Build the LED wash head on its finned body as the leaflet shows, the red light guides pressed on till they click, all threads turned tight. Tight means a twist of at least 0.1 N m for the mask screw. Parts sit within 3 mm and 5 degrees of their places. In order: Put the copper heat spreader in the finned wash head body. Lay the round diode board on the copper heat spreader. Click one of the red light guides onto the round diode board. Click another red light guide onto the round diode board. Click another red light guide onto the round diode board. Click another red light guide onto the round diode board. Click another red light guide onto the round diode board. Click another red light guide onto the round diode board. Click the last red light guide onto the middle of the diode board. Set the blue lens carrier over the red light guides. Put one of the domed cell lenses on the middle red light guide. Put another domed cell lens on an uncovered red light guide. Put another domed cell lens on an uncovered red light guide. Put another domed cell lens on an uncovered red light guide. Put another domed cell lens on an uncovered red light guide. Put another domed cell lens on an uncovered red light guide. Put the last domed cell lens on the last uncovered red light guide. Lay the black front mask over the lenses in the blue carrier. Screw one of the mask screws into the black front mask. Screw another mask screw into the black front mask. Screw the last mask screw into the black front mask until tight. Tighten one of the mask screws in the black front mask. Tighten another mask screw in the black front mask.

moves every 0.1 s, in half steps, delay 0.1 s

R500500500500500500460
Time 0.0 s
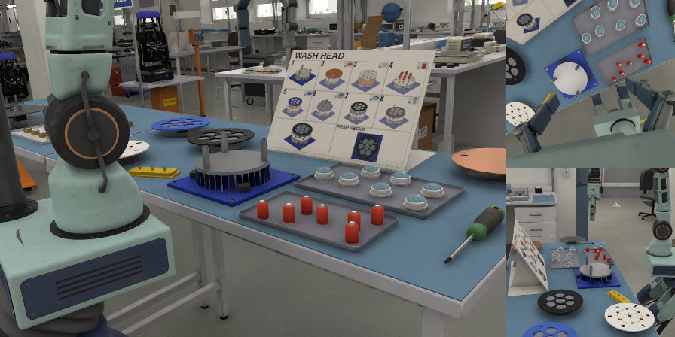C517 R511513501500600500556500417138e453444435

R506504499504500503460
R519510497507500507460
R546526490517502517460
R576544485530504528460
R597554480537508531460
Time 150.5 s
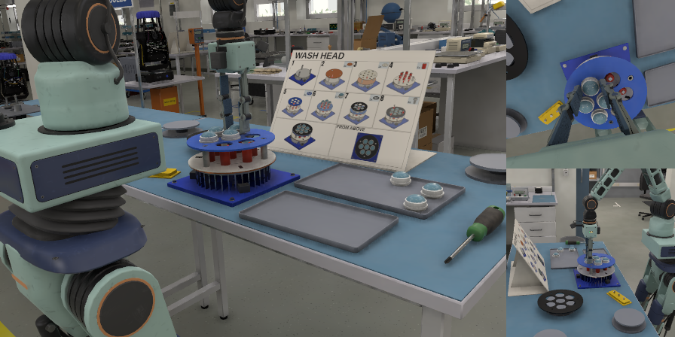C517 R493557533500600500571500430045e455422487

R500486500
R502462500
R517452493500500500504
R542458483
R565476477
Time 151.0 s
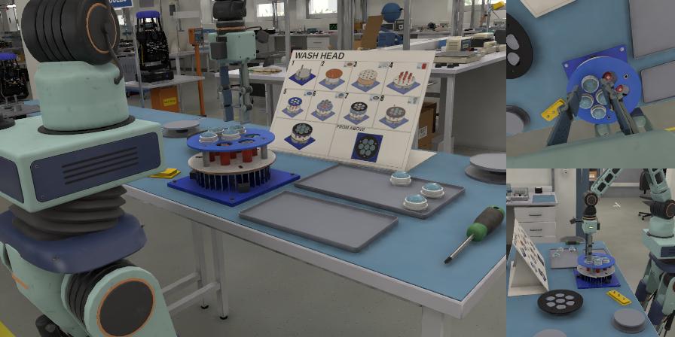C517 R494550532500600500571500430045e454420483

R586490471
R596500464
R600500465
R598500462
R596500464
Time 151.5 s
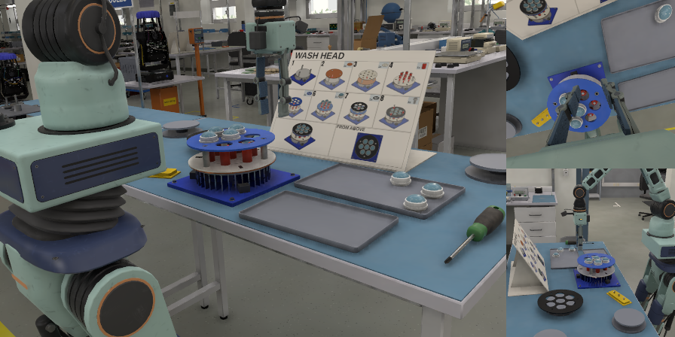C517 R517547524499600500571501430048e463422482

R598500464
R597500466
R598504464
R596510464
R591526467
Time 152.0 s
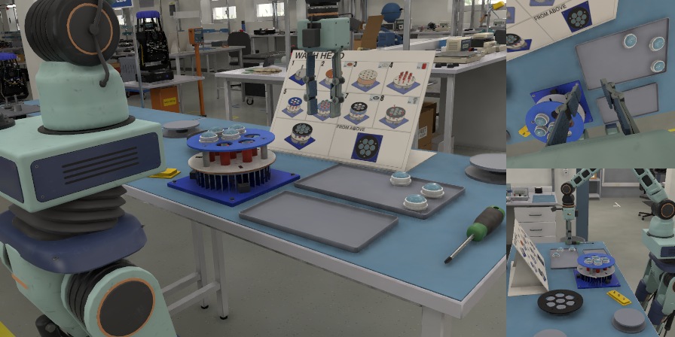C517 R544547514499600500571501430048e478429482

R580548471
R576564473e561558513
R572572474
R567572475
R567572475
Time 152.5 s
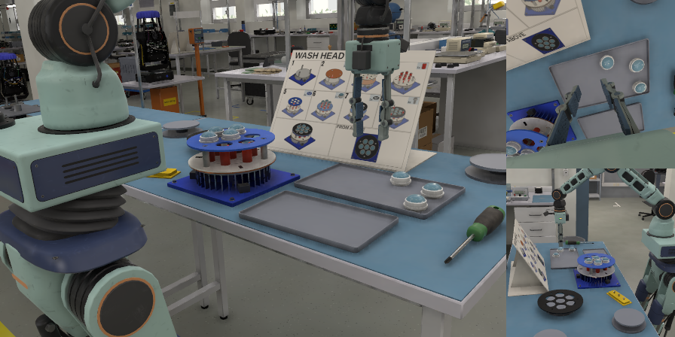C517 R567561506499600500571501430048e496445484

R561564478
R541546485
R521524494
hold
hold
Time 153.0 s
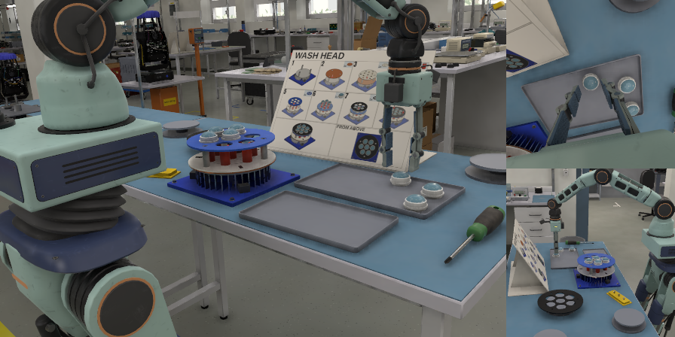C517 R580575500499600500571501430048e508459482

R500500500
hold
hold
hold
R500510500
R500522500
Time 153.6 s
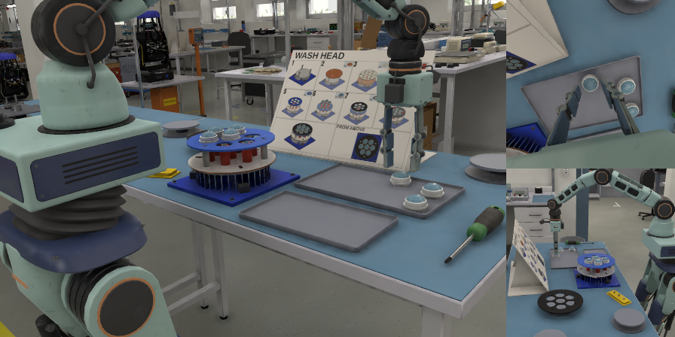C517 R581575500500600500571500430048e508459482

R500526500
R500522500
R500514500
hold
hold
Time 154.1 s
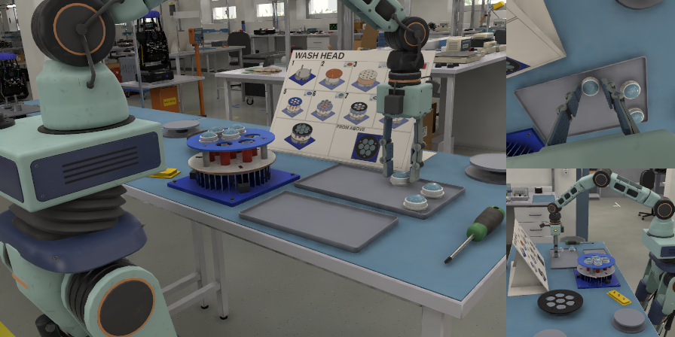C517 R581581501500600500571500430048e509463483

R500500498500500500483
hold
R500500500
hold
hold
hold
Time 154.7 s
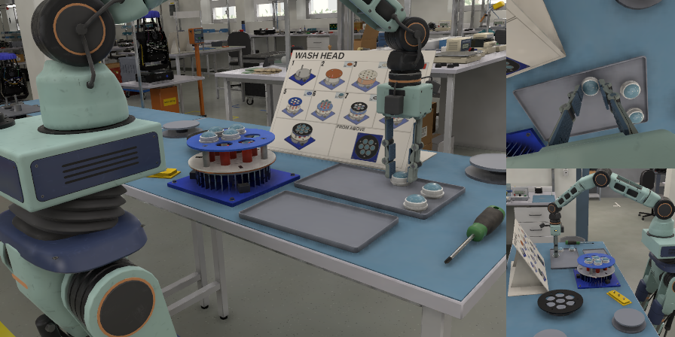C517 R581581500500600500571500430038e510463483

R500500500500500500492
hold
hold
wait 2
R488488500500496500500
R475474502500492500500
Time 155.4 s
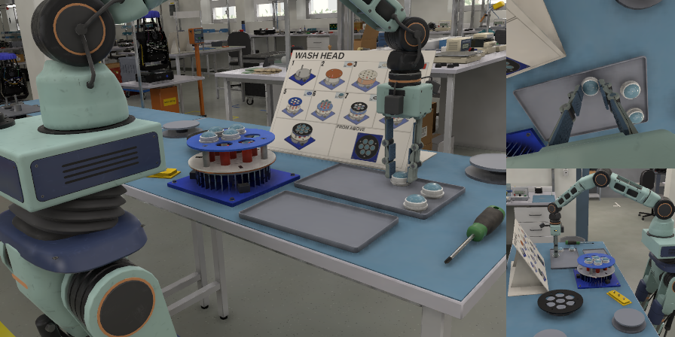C517 R581581501500600500571500430037e510463483

R455454504500486500500
R436438507500480500500
R430428508500476500500
R428428506498476502500
R428430506498478502500
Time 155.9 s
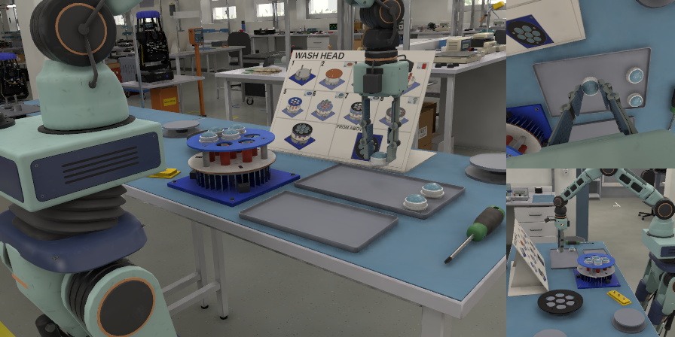C517 R567567502501600501581499441037e499445481

R424432507500476502500
R417450508499474504500
R411468509499472504500
R405484508498470502500
R403494509500468500500
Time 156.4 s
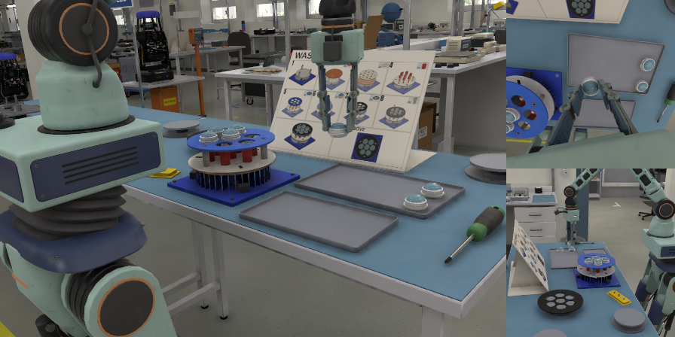C517 R545552503500600500593500463037e481428476

R399500509500468502500
R399500509500468502500
R401500509500468502500
R401500509500468502500
R401500509500468502500
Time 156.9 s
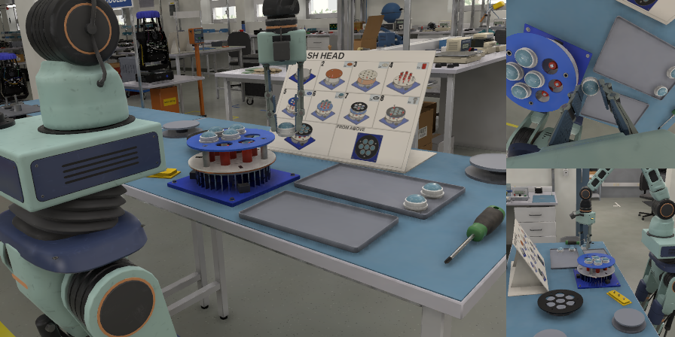C517 R517552506501600500600499493037e467419471

R401500507500468502500
R403500507500470502500
R413502507500472502500
R438508505500480502500
R465514504500490500500
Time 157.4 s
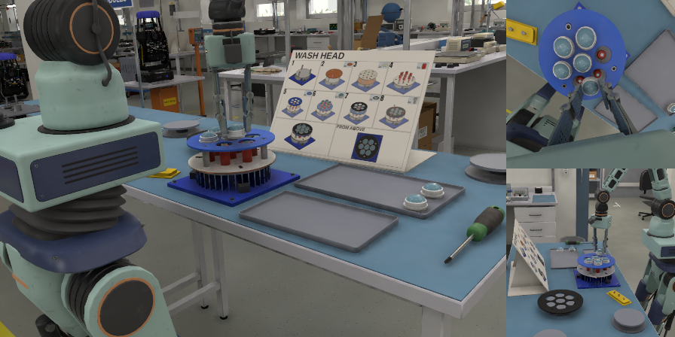C517 R491552508501600500598499522037e455414465

R487510502500496500500
R496504501500498502500
R500500500
hold
hold
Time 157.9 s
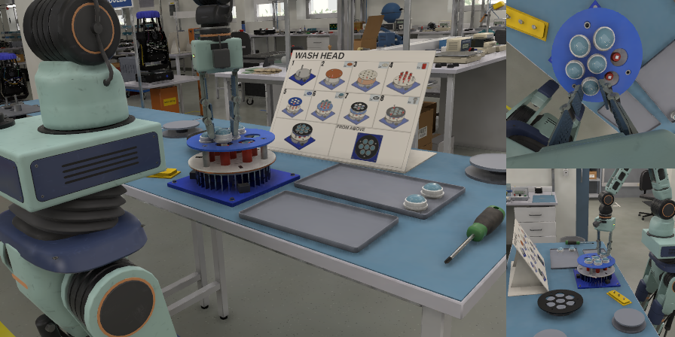C517 R486554508500600500596500527037e455414466

hold
hold
R500504500
R500508500
R500510500
R500510500
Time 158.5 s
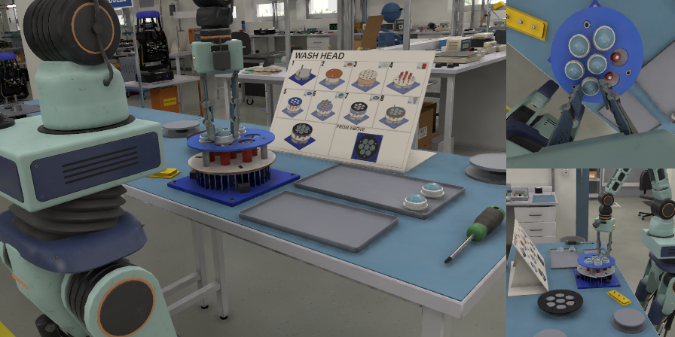C517 R486555508500600500596500527037e455414467

R500510500
R500508500
hold
hold
R500502500500500500510
R500502500500500500506
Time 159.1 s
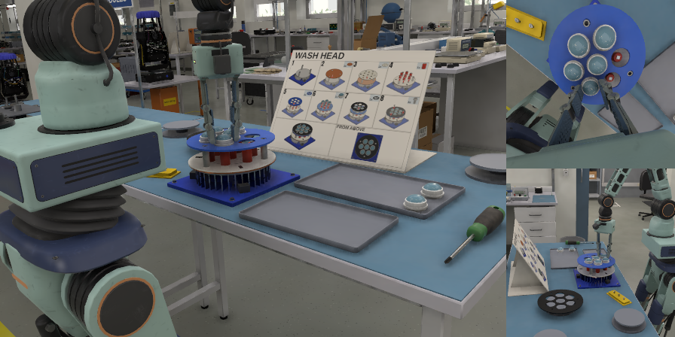C517 R486557508500600500596500527037e456415468

hold
hold
R500496500
R502474500
R509452497500500498504
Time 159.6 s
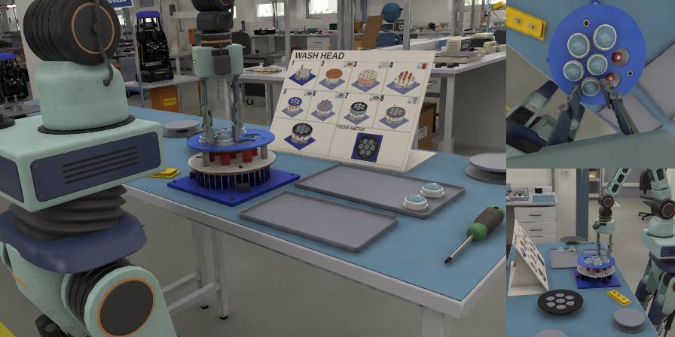C517 R486557508500600500596500527044e456415468

R530454489
R558468484500498500500
R585484478500496502500
R598494473500494502500
R601500471500494500500
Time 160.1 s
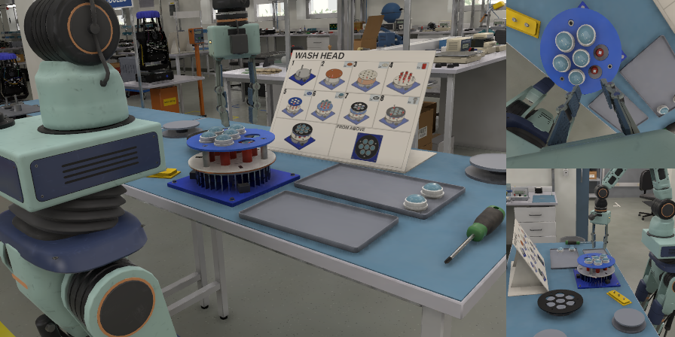C517 R498547505500600500596500528047e456413462

R600500473498496498500
R603500471498496498500e546520516
R603500471500496498500
R603500471500494498500
R603500471
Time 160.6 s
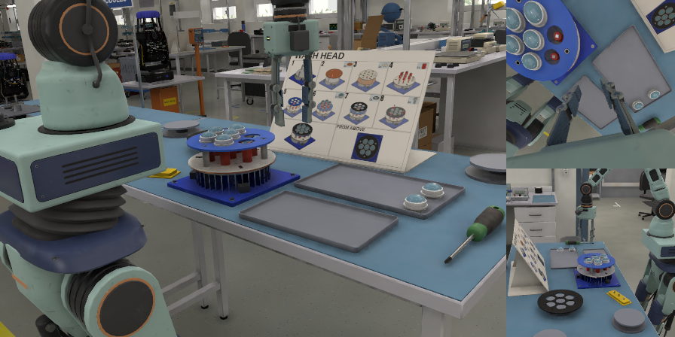C517 R526547497500600500594500533047e469418466

R600500473500496500500
R600502473500494500500
R600506473500494498500
R598512473
R592534474500496498500
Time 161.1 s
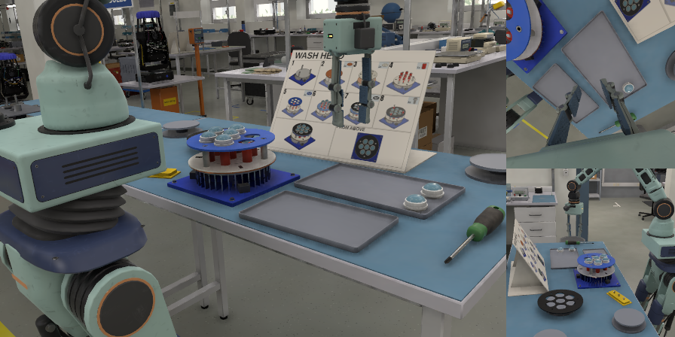C517 R555547489499600500592501538047e487428466

R585556476500496498500
R579570479500496498500
R574574481
R573576480501496496500
R568574482
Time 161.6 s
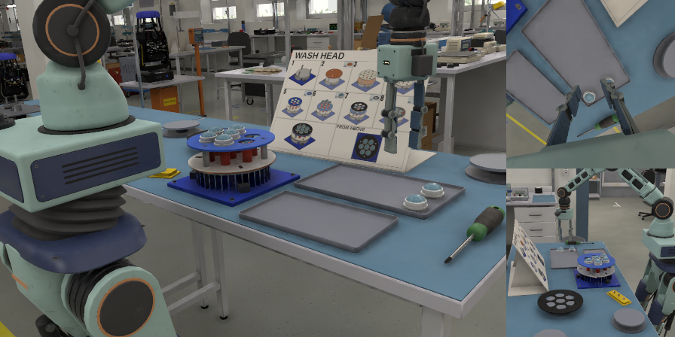C517 R578562483499600500591501541047e506446466

R551556487500498498500
R534536492
R517516497
hold
hold
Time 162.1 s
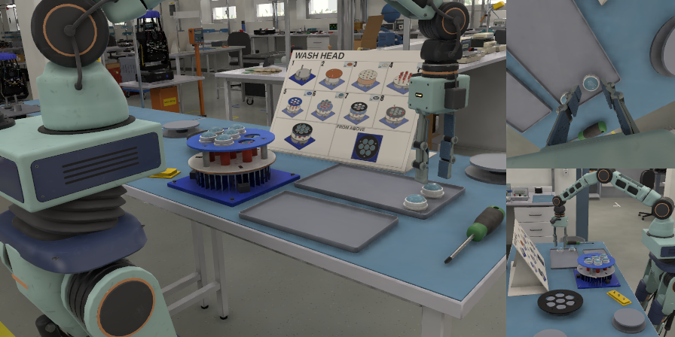C517 R590575479499600500590501543048e516461464

hold
hold
R500510500
R500522500
R500528502
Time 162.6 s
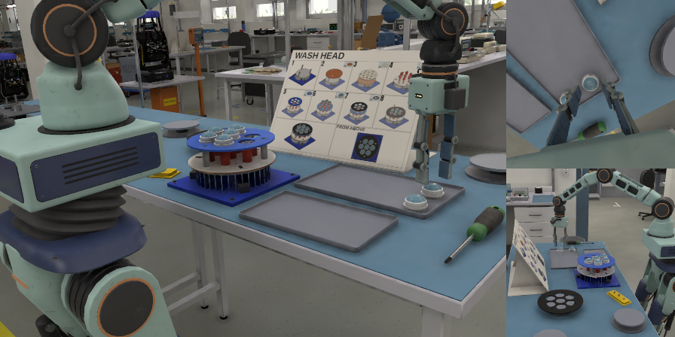C517 R590576479500600500590500543047e516461464

R500524500
R500514500500498500500
hold
hold
R500500500500500500483
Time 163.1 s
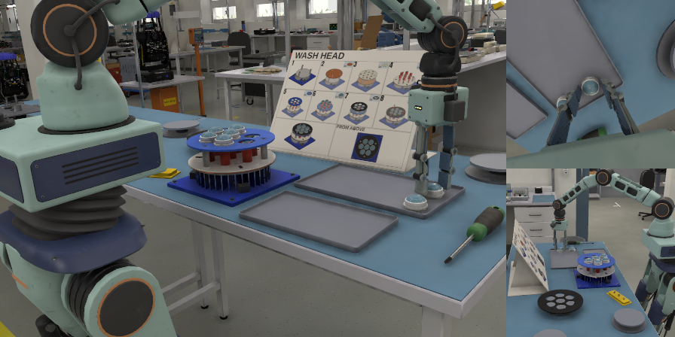C517 R590581480500600500590500543047e517464464

hold
hold
hold
hold
R500500500500500500492
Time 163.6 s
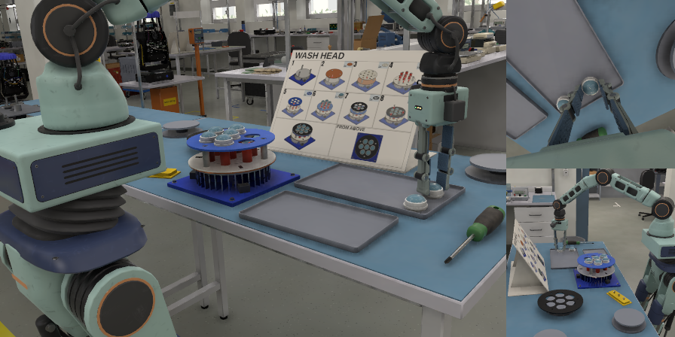C517 R590581480500600500590500543037e517464464

hold
hold
R489488506500498500500
R476472512500496500500e479464515
R458450521498490500500e464442518
R442434530498486500500
